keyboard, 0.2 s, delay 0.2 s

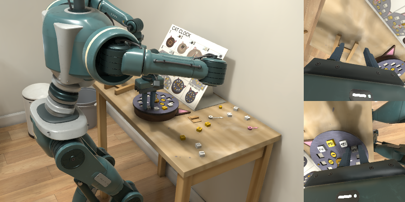R 15 678 1222, 0 100 0, -86 -1 -51, 24. L -59 640 1516, -1 100 -1, 84 0 -55, 60. Base. Camera 1519, 2 47 88, 100 -4 0

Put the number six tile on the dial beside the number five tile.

R> d39 r12 s9
